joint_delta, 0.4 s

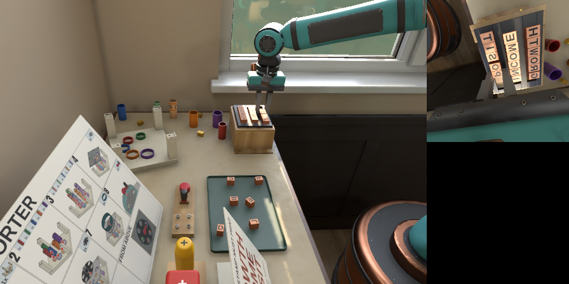R joints 27 6 102 0 71 64, 639 -294 104, 0 -1 -100, 100 -2 0, 19. Camera 871 588 572, -7 -82 -56, -100 6 3

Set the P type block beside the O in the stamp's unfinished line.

R496499501500500504515
